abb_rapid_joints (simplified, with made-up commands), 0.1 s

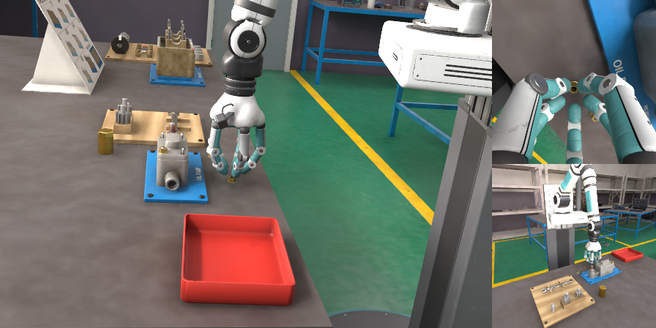R joints -18 41 124 1 14 83, 441 127 33, 0 0 -100, 42 -91 0, 24, tips 0 -20 147, 19 -6 146, 11 16 147, -12 17 147, -19 -6 146. Torso joints 715. Camera 346 1198 441, 6 -94 -35, -99 -10 9
MoveAbsJ [-18.3,41.2,124.3,0.8,14.5,82.7], v10, fine, tool0;
g_MoveTo 24.2;
Set_thumb [0.0,-20.2,146.8];
Set_index [18.9,-6.0,146.5];
Set_middle [11.4,16.2,146.9];
Set_ring [-11.5,16.7,147.0];
Set_little [-19.2,-5.9,146.3];
Set_torso [715.0];

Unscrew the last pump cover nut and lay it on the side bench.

MoveAbsJ [-18.5,40.1,125.0,-0.5,14.5,85.1], v60, fine, tool0;
g_MoveTo 23.6;
Set_thumb [0.0,-20.0,146.8];
Set_index [18.8,-5.9,146.5];
Set_middle [11.4,15.2,145.9];
Set_ring [-11.5,15.7,146.0];
Set_little [-19.4,-5.8,146.3];
